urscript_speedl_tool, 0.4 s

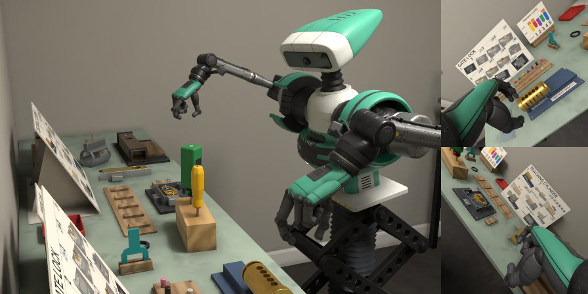R -123 397 1839, -1 100 0, -76 -1 -65, 30, tips 16 16 107, 16 78 108, 6 44 74, -10 41 66, -22 39 59. L 144 404 889, -4 100 1, 97 4 25, 40, tips 15 -19 124, 24 -74 125, 6 -74 126, -10 -40 66, -21 -39 60. Base. Camera 577, 0 26 97, 100 1 0

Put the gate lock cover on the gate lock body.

speedl(in_tool([0.000, 0.000, 0.000, 0.00, 0.00, 0.00]), a=5) # right
rq_move(177) # right
set_thumb([0.000, 0.000, 0.000]) # right
set_index([0.000, 0.000, 0.000]) # right
set_middle([0.000, 0.000, 0.000]) # right
set_ring([0.000, 0.000, 0.000]) # right
set_little([0.000, 0.000, 0.000]) # right
speedl(in_tool([-0.202, -0.055, 0.110, -0.03, -0.03, -0.97]), a=5) # left
rq_move(149) # left
set_thumb([0.000, 0.000, 0.000]) # left
set_index([0.000, 0.000, 0.000]) # left
set_middle([0.000, 0.000, 0.000]) # left
set_ring([0.000, 0.000, 0.000]) # left
set_little([0.000, 0.000, 0.000]) # left
set_base([0.000, 0.000, 0.000])
